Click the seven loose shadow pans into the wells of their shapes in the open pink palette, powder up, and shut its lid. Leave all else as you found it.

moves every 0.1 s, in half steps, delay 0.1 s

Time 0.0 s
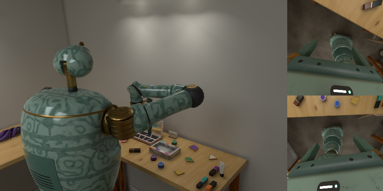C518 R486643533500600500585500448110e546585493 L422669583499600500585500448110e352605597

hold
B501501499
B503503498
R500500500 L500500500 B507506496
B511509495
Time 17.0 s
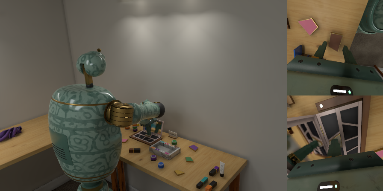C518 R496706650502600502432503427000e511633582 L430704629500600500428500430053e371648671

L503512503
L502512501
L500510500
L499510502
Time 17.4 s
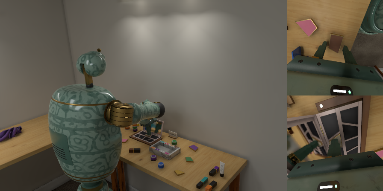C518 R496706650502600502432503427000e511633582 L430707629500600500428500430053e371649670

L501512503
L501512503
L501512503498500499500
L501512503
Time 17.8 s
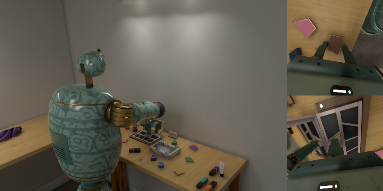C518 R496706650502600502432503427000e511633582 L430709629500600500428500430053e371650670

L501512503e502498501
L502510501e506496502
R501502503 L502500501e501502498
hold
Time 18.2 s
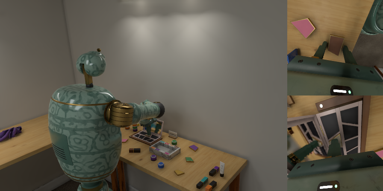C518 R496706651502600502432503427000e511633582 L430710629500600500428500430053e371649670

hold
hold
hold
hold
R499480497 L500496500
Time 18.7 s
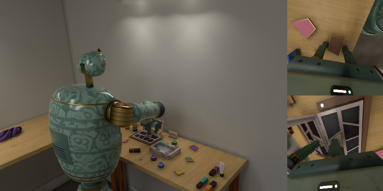C518 R497706651502600502432503427000e511633582 L430710629500600500428500430053e370650669

R501456496500502500500 L500490500502500501500
R517432486500508500500
R533424475500520500500 L498496499500500500460
R549444465499546502500 L500500500500498500460
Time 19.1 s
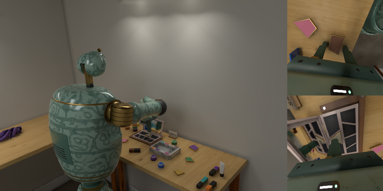C518 R498698650502600502430503428000e515628581 L430709629500600500428500430053e371650670

R557470459501572503500 L500500500500500500460
R557490457501584503500 L501500498500500500500
R557498457499586502540 L501496498
R555500459499586502540e533518456 L498478499
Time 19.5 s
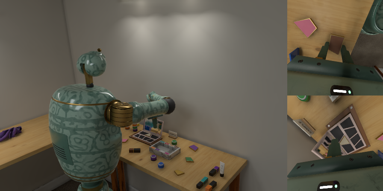C518 R509690642502600502406503467000e526624572 L430709629500600500428500430040e371650670

R554500460499586502540 L501456503500504500500
R553500458499584502525 L518440510500524500500
R555502459499586502500 L534436517502548501500
R554502460499586502500 L545452523502570501500
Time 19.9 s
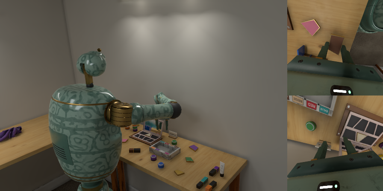C518 R520690633501600501404501529052e532627562 L432701630500600500424500435040e373645672

R554500460499584502500 L549474524502582501500
R552500460500584500500 L550490526504586501500
R552500460500586500500 L552496527504586499500
R552500460499584502500 L552498527502588501500
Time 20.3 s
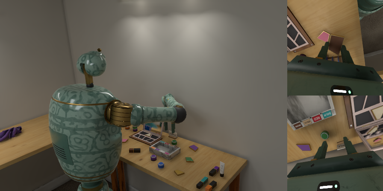C518 R532690625501600501440500580052e537630552 L442694635500600501401500487040e383637676

R554500460499584502500 L550498528502588501500
R555500459497584501500 L550498528504588501500
R553500458498586499500e507518464 L552500527504588501500
R552500460500584500500 L552500527504586501500
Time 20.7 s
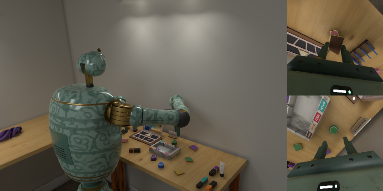C518 R545690615500600500507499600052e540633542 L454694642500600503417498556040e394628677

R552502460500584500500 L550498526504586501500
R552500460498584499500 L550498526503588503500
R552504460497584501500 L552500527503588503500
R557512457500576500500e507500471 L552500529503588503500
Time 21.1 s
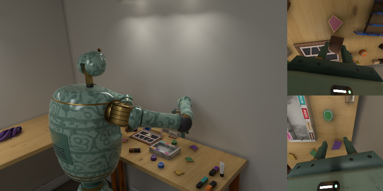C518 R557690606500600500564500577052e541636535 L466694648500600505468496595040e403623676

R557524457500564500500 L552498529503588503500
R539534468500540500500 L550500526503588503500
R517538484 L550506526503588503500
R506524495 L552520527503580503500
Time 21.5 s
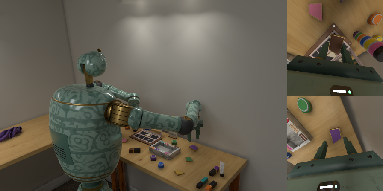C518 R566695599500600500588500547052e542637532 L476694653501600506524494597040e410619674

L549532526503570503500
L533542516503544503500
L513542506502516501500
L500528500
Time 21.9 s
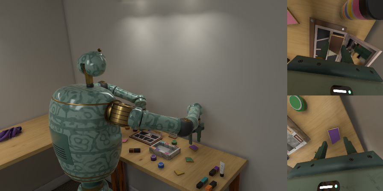C518 R567698599500600500589500546052e541638532 L486702659501600507567494574040e419622669

hold
hold
L500498500
R498500499
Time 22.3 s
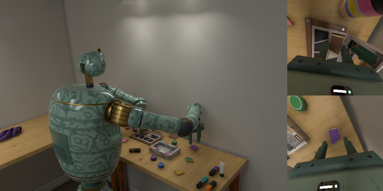C518 R567698599500600500589500546052e541638532 L486704659501600507567494574040e419623668

L503504505
L503510511500498500500
L501512509
L501510503
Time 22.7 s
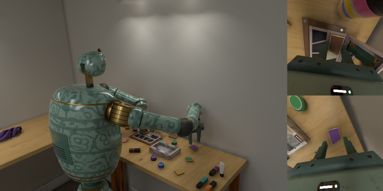C518 R567698599500600500589500546052e541638532 L486705660501600507567494574040e420623668

L501506498
L499504497
L497502495
L498502493498500499500
